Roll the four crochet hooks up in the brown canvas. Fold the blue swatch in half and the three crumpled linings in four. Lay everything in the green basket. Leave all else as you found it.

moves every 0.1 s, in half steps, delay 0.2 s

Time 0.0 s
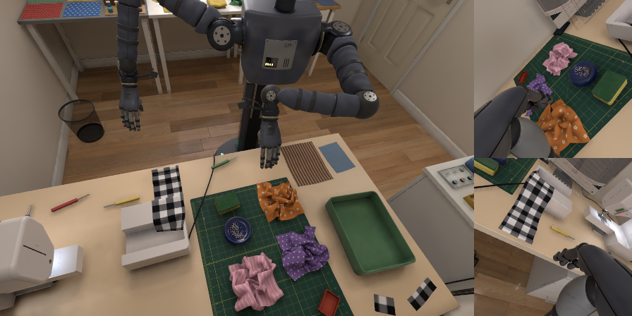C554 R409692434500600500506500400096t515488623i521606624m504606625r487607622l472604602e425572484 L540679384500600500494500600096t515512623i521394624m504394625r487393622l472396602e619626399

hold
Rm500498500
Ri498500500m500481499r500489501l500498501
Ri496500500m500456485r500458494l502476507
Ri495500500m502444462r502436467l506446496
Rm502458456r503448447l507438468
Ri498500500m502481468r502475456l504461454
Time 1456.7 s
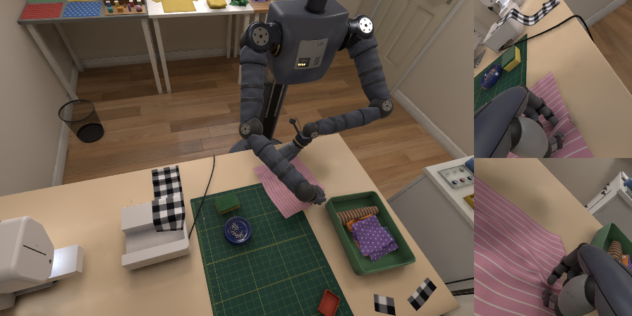C554 R597729361500600501588500547000t516537622i517557623m506543566r491540559l479540554e529669405 L572729409501600499588500547000t516464622i517442623m507456565r490460558l479460553e669660437

Rt500503500m500501498 Lt500496499r499499499
Ri500498500r499501499 L500506500m500499499l500499499
R501506502t500504500i500497500l500501499 Lt500496500i500503500r499498499
Rt500504499m500501499r499501499
Rt500505499i500496499r500501499 L502506499
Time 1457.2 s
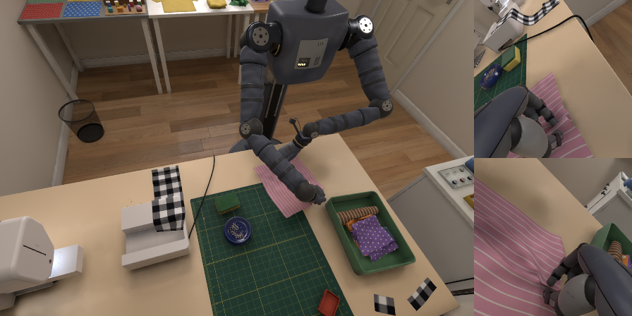C554 R597729361500600501588500547000t516539622i516555623m506544563r490541557l478541551e529669405 L572729409501600498588500547000t515462622i516445623m507455563r490458556l478458551e669660437

Ri501495499r500502499 Lt501494499i501505499
L502506499
Rt501506499 Lt501494498
R498506501i501495498 Lt501493498i501506498
Rt500507498
Ri500494498
L502504499
hold
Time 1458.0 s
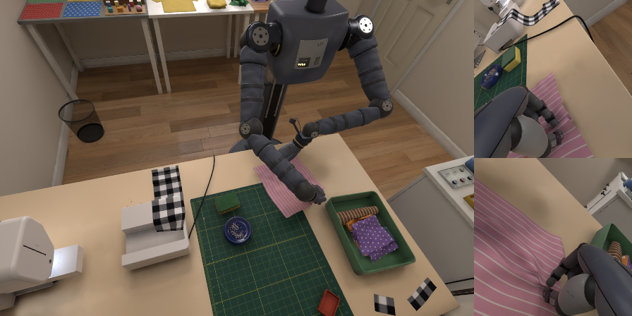C554 R597729361500600501588499547000t515539623i516555624m507545562r490543556l478542551e529669405 L572729409501600498588500547000t516461623i517445624m507455563r490457556l478458551e669660437

Ri501494498 L500506500
hold
R500506500
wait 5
Rt501509497i501492497m500500501 Lt501490497i501509497
Rt502516494i503485494 Lt501484494i502515494
Lt502483493i503516493
Rt502517493 Lt502482493
Ri502484493
hold
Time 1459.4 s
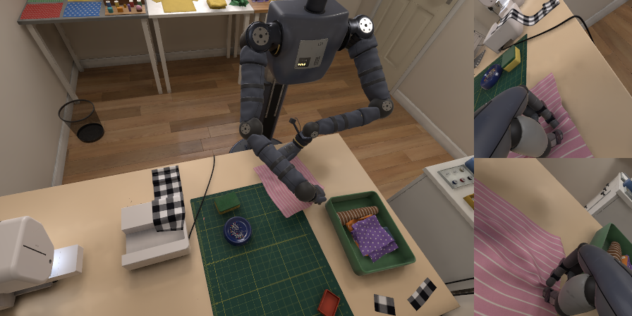C554 R597729361500600501588499547000t516539623i518554624m507545563r490543556l478542551e529669405 L572729409501600498588500547000t515461623i517446624m507455563r490457556l478458551e669660437

Rm500500499 Li501516493
hold
hold
R498502501 L503502501
R499498503 L503498501
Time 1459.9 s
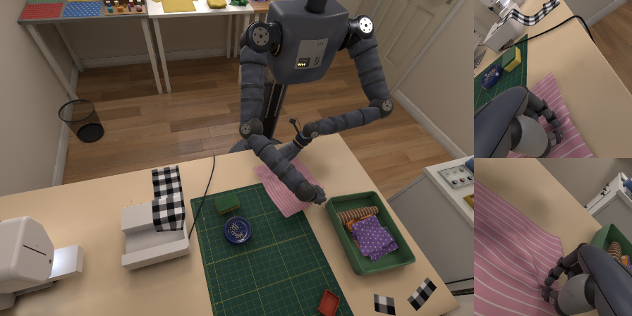C554 R597729361500600501588499547000t517539623i520554624m507545562r490543556l478542551e529669405 L572729409500600498588500547000t515461623i518446624m507455563r490457556l478458551e669660437

R499494503 L501492502
R499488503 L499486503
R501484502 L501484502
R501482502 L501484502
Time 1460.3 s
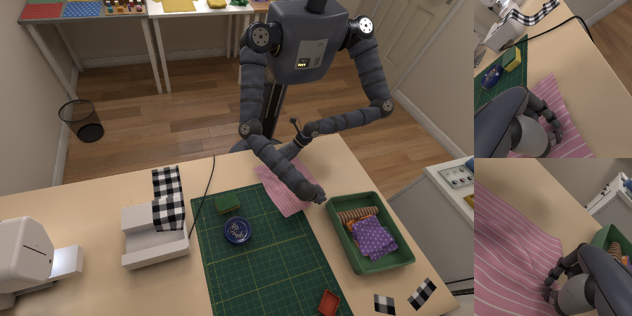C554 R597728361500600502588499547000t517539623i520554624m507545562r490543556l478542551e528669405 L572727409501600499588500547000t515461623i518446624m507455563r490457556l478458551e669659437

R501480502 L502482504
R502480504 L502480504
R503478505 L503478505
R503476505 L503476505
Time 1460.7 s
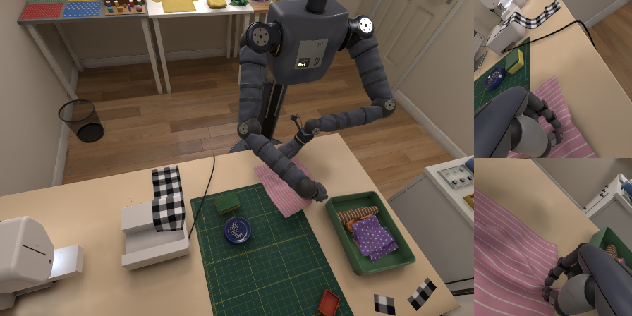C554 R597723362500600502588499547000t517539623i520554624m507545562r490543556l478542551e527669405 L572724410501600499588500547000t515461623i518446624m507455563r490457556l478458551e670658436

R505474506500502500500 L505474506
R508472507 L507470510500502500500
R513468511500504500500 L514466513500506500500
R516462514500506500500 L523464518502506499500
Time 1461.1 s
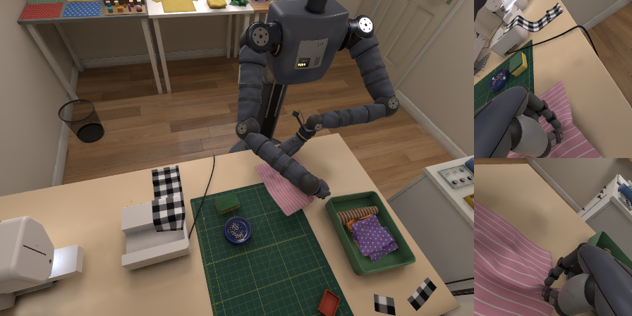C554 R599718363500600501589500546000t517539623i520554624m507545562r490543556l478542551e525669405 L573718411501600499589500546000t515461623i518446624m507455563r490457556l478458551e673655436

R521460518500506500500 L532460522502506499500
R526458520500506500500 L538458525500506500500
R532458522500506500500 L543458527500506500500e547462512
R536460522500506500500 L548458527500506500500e549458515
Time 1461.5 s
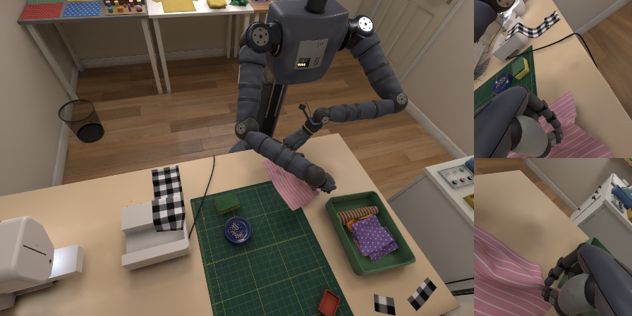C554 R603709366500600501591500542000t517539623i520554624m507545562r490543556l478542551e525668405 L580709416501600499591500542000t515461623i518446624m507455563r490457556l478458551e680649437

R539462523500506500500 L551462528502506499500
R539464523497506499500 L551466528502506499500
R539470518497506499500 L550470523500506500500
R540476515500506500500 L551474521500506500500
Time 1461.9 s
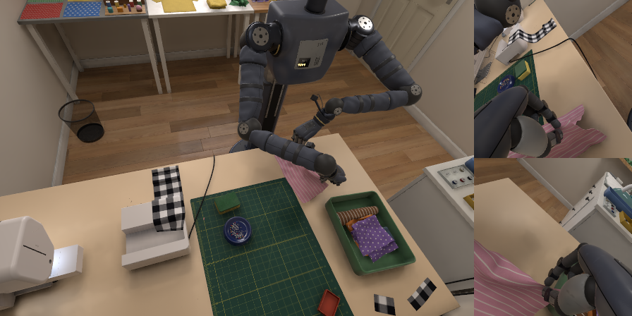C554 R611701371500600500593500538000t517539623i520554624m507545562r490543556l478542551e528668404 L590701421501600499592500538000t515460623i518446624m507455563r490457556l478458551e691641442

R541480515500504500500 L551480521502506499500
R541482515500504500500 L552482518502506499500
R543482514500506500500 L552484518
R544484515500506500500 L552486518502504499500
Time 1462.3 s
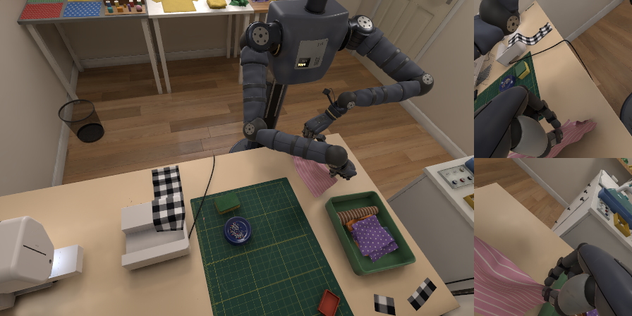C554 R620696374500600500594500534000t517539623i520554624m507545562r490543556l478542551e534667404 L602696425501600499594500534000t515460623i518446624m507455563r490457556l478458551e701634450

R546484514499504498500 L554486517500506500500
R546486514499504498500 L554486517500506500500e535460550
R546490514500504500500 L554488517502504499500
R546492514500504500500 L551490516502504499500
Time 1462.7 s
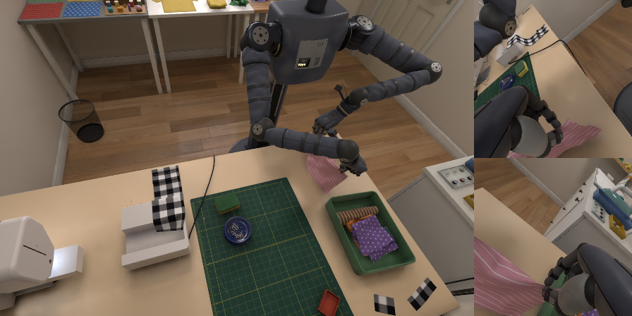C554 R630693377500600500595500531000t517539623i520554624m507545562r490543556l478542551e541666403 L613693429501600498595500531000t515460623i518446624m507455563r490457556l478458551e710626461

R545490513500504500500 L551492516500504500500
R542492512500504500500 L549494515500504500500
R538496512499504498500 L546496514500504500500
R537496510499504498500 L542498512502504499500
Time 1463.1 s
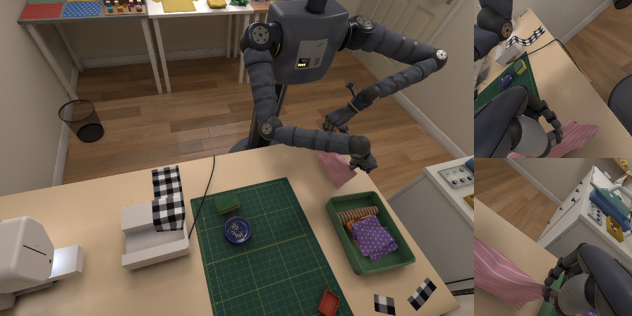C554 R639691380500600500596500528000t517539623i520554624m507545562r490543556l478542551e549664404 L624691432501600498596500528000t515460623i518446624m507455563r490457556l478458551e715621473

R534496509e522484495 L540498511502504499500
R530498509500502500500e514478488 L534498509
R516500505500502500500e506486490 L521500505
R505500502
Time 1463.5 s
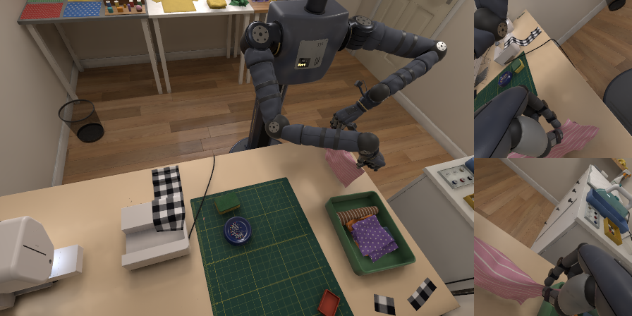C554 R647691382500600500597500526000t517539623i520554624m507545562r490543556l478542551e554661403 L633690435501600499597500526000t515460623i518446624m507455563r490457556l478458551e718619483

hold
hold
hold
hold
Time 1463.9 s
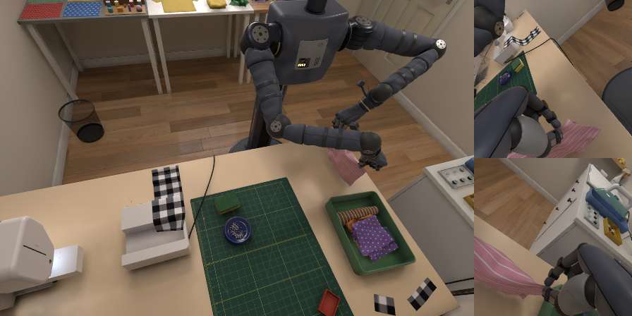C554 R648691382500600500597500525000t517539623i520554624m507545562r490543556l478542551e554660403 L634691435501600499597499526000t515460623i518446624m507455563r490457556l478458551e718619484

hold
hold
hold
hold
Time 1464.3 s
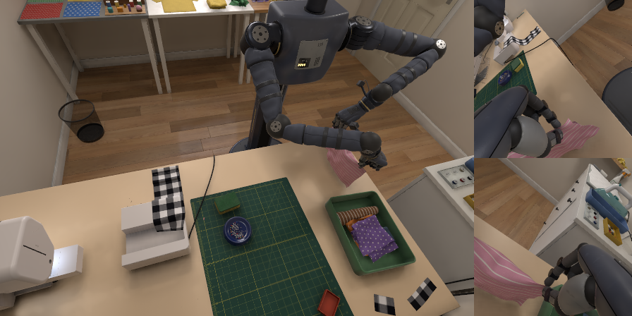C554 R648691382500600500597500525000t517539623i520554624m507545562r490543556l478542551e554660403 L634691435501600499597499526000t515460623i518446624m507455563r490457556l478458551e718619484

hold
hold
hold
hold
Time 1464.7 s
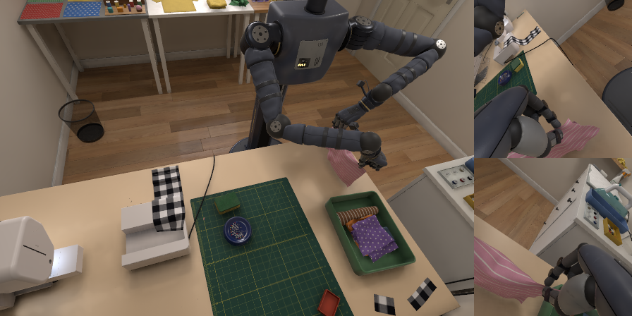C554 R648691382500600500597500525000t517539623i520554624m507545562r490543556l478542551e554660403 L634691435501600499597499526000t515460623i518446624m507455563r490457556l478458551e718619484

R497502499 L497502499
R496506497 L497506499
R495510496 L495510498
R493510495 L493510499
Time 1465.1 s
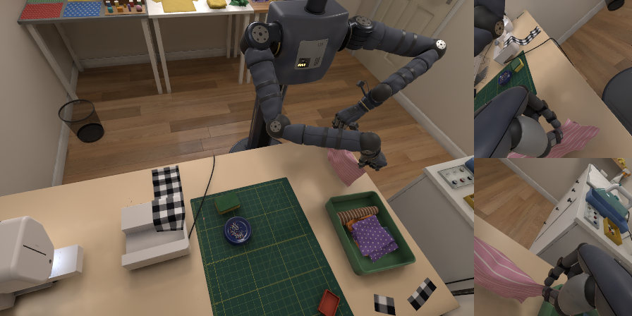C554 R647691382500600500597500525000t517539623i520554624m507545562r490543556l478542551e554660403 L634691435501600499597499526000t515460623i518446624m507455563r490457556l478458551e718619483

R493510495 L492508497
R491510496 L492510497
R489510497 L489510497
R488510495 L487512498
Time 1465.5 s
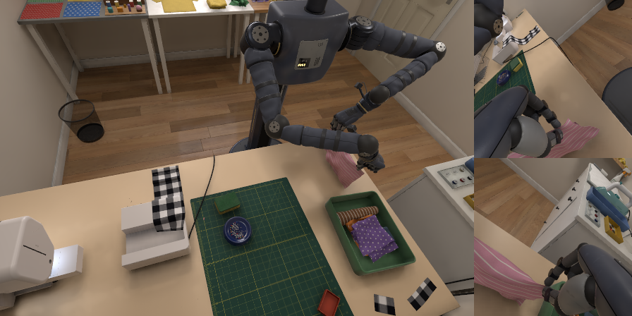C554 R646694381500600500597500525000t517539623i520554624m507545562r490543556l478542551e553661403 L632693434501600499597499526000t515460623i518446624m507455563r490457556l478458551e718620481

R488512495 L487512496
R487512496 L485512497
R482512496 L482510496
R479512495 L481510494498500501500e494502476
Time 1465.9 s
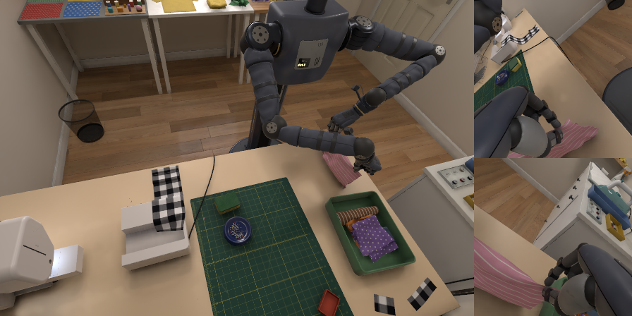C554 R643696380500600500597500525000t517539623i520554624m507545562r490543556l478542551e550663403 L629696434501600499597499526000t515460623i518446624m507455563r490457556l478458551e716622477

R478512493 L478512493e491508473
R478510493 L477512494e491512473
R477512494 L478514496
R477514494 L478514493
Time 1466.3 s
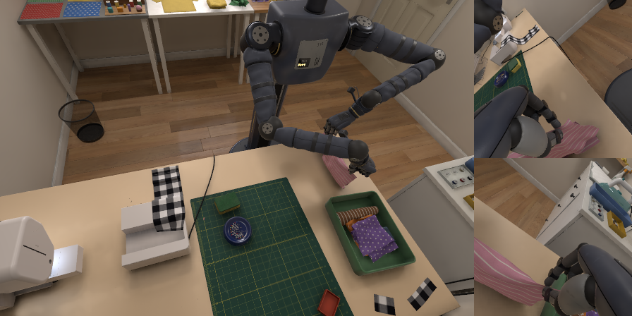C554 R639699378500600500597500525000t517539623i520554624m507545562r490543556l478542551e546664403 L625699432501600499597500526000t515460623i518446624m507455563r490457556l478458551e715624471

R477516494 L477516494
R477518494 L477518494
R477520494 L476518492
R474522493 L474520493
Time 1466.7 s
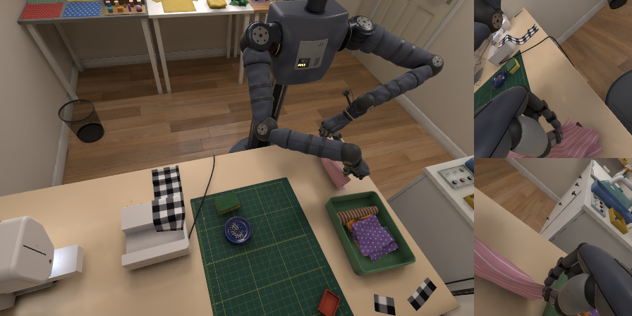C554 R634702377500600500597500525000t517540623i520554624m507545562r490543556l478542551e542666404 L620702431501600499597500526000t515460623i518446624m507455563r490457556l478458551e712628466

R474522493 L474522493
R474522493 L476522492
R474522493 L476522492
R474524493 L475522495
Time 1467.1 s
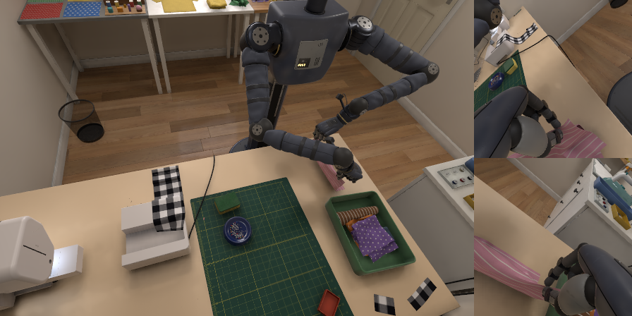C554 R628707376500600500597500525000t517540623i520554624m507545562r490543556l478542551e537668405 L614707429501600499597500526000t515460623i518446624m507455563r490457556l478458551e708633461

R477522494 L475522495
R476522492 L476522492
R477522494 L476522492
R477524494 L477522494
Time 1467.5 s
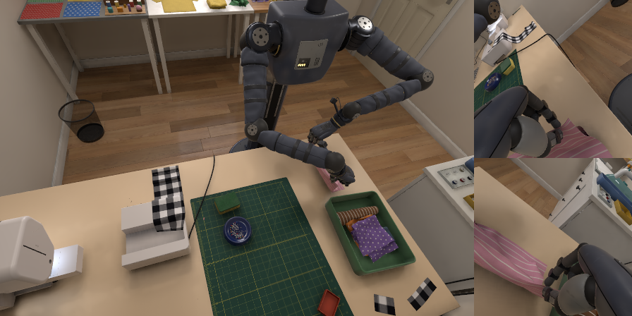C554 R623712374500600500597500525000t517540623i520554624m507545562r490543556l478542551e533670406 L609712428501600499597500526000t515460623i518446624m507455563r490457556l478458551e704638456

R476522492 L477522494
R477522494 L477522494
R477522494 L478522493
R477522494 L478522493
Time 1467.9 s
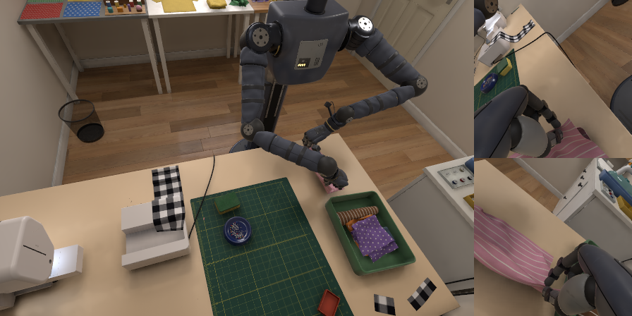C554 R618717373500600500597500525000t517540623i520554624m507545562r490543556l478542551e530672407 L604717427501600499597500526000t515460623i518446624m507455563r490457556l478458551e700643453

R477520494 L477520494
R479520495 L479520495
R479520495 L479520495
R479520495 L479520495
